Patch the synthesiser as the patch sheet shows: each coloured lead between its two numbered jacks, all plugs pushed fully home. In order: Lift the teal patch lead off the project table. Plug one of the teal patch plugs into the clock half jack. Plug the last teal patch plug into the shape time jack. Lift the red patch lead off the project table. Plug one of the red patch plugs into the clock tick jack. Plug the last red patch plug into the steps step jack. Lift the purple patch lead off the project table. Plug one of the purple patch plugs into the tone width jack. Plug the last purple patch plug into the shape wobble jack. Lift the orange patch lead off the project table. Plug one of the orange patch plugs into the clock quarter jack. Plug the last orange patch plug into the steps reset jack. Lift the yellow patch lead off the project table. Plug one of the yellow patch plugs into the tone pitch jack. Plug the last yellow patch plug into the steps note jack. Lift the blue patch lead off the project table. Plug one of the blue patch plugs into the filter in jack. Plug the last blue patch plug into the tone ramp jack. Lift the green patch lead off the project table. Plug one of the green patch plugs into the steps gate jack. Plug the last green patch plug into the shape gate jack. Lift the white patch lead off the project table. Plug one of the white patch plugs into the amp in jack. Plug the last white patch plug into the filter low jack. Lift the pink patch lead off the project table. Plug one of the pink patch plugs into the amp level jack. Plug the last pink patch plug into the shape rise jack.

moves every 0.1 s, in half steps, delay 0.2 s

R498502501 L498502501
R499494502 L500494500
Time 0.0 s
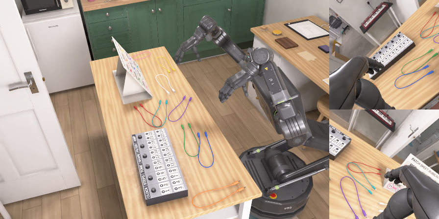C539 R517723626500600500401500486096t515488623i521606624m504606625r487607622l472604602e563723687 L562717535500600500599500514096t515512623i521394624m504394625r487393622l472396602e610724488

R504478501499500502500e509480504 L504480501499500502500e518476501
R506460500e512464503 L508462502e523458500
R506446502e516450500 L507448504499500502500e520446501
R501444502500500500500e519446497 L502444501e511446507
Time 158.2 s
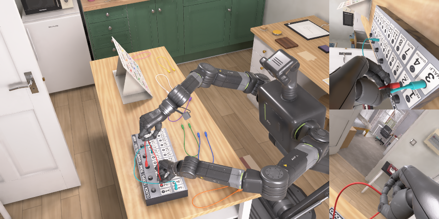C539 R466724477470594484417466455000t517540607i519551608m507545563r489543556l478542551e533708566 L477778470441580486523500403001t515462624i524442625m507450625r490460566l478461559e580732426

L502504501r500500497
L504506501t502485494r500500497l501500498
L504510499r500500497l500500498
L504516499t502483494i498510497m500506497r500500497l500500498
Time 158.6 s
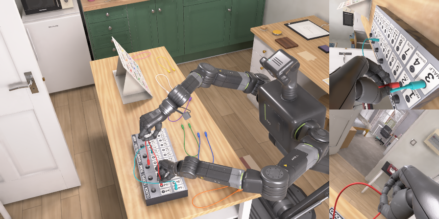C539 R466724477470594484417466455000t517540607i519551608m507545563r489543556l478542551e533708566 L477779470441580486523500403000t515459624i524441626m506450624r490460562l479461556e580733426

L502522499t503481492i498512496m500507496l500500498
L502526499t504479492r500499497l500499498
L501532496t504479491m499507496l500499498e497506503
L501538496
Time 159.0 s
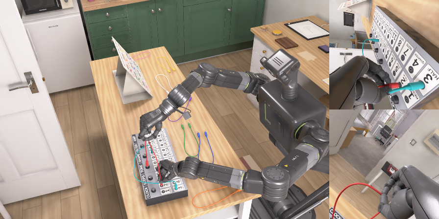C539 R467724477470594484417466455000t517540607i519551608m507545563r489543556l478542551e533708566 L477779470441579487523501403000t513458624i524442626m507451624r490460559l479460553e581733425

L501540498r500499499l500499499
L502540499
hold
Lr499498499l500499499
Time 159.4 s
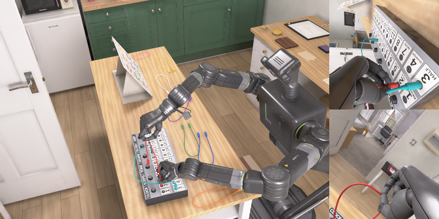C539 R467724477470594484417466455000t517540607i519551608m507545563r489543556l478542551e533708565 L478781470440579487523501403000t511458623i524442626m506450624r490459557l478459552e581733425

hold
hold
hold
hold
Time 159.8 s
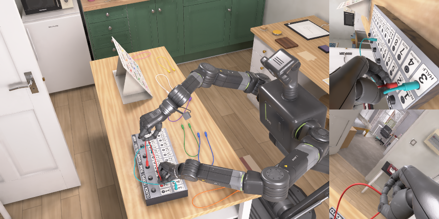C539 R467724477470594484417466455000t517540607i519551608m507545563r489543556l478542551e533708565 L477782470440579487523501403000t510458623i524442626m506449625r490457556l478458551e581734425

hold
hold
hold
hold
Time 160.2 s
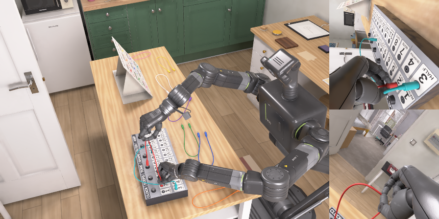C539 R467724477470594484417466455000t517540607i519551608m507545563r489543556l478542551e533708565 L477782470440579487523501403000t510458623i524442626m506449625r490457556l478458551e581734425

L502524501
L502514501t507484494i498510496m499507496r500500501l501501501
L502502501t506497498i499502498m500497499r500501502l500500503
L502500501499500498500t505511500i500494499m500488500r500502506l501502507
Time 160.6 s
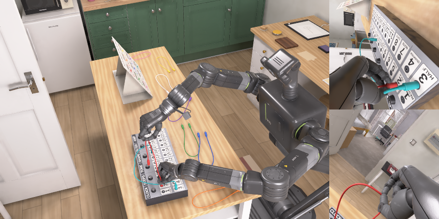C539 R467724477470594484417466455000t517540607i519551608m507545563r489543556l478542551e533708565 L477781470440579487523501403000t510458623i524442626m506449625r490457556l478458551e581734425

L504500501t505515501i500493500m501485501r500502509l501502507
L510492503t505517502i500493501m500487502
L515478505t503512501i499496500l500501503
L524462505m500499500
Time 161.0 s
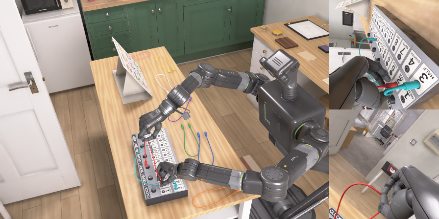C539 R466724477470594484417466455000t517540607i519551608m507545563r489543556l478542551e533708566 L477781470442580486523500403017t514468624i524436625m506437625r490460563l479460558e581733425

R503502503 L535452509t500501500r500500501
R510502503 L555448513500502500500t499498500e534454477
R520500502 L574452519499504502500t499497500e547448470
R532498499501500498500e506486502 L587470523499504504500
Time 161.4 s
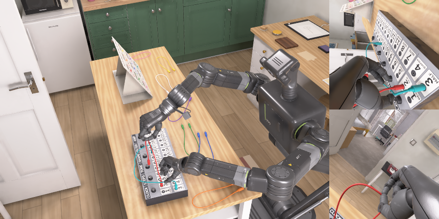C539 R467724477470594484417466455000t517540607i519551608m507545563r489543556l478542551e533708566 L483773471441580486523500403027t516476624i523434625m506434625r490460566l478461560e584729423

R540496498501500496500 L595490525499506504500t500498500
R545496497503500497500 L597502526501508504500
R543498496503500497500 L597504526501508504500
R543498496502500494500 L599502526499508504500e553480477
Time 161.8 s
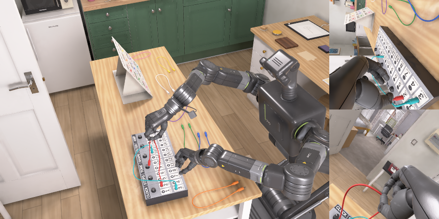C539 R475723476472595485417468455000t517540607i519551608m507545563r489543556l478542551e534705568 L503767477438577489518500402024t515473624i523433625m506434625r490460566l478461560e598719414

R545496497 L599502526499508504500e555478479
R544498499501500496500 L598502528499508504500e555486477
R544500499503500497500 L598504528499508504500e553494479
R544502501504500495500 L596508527499508504500e550496482
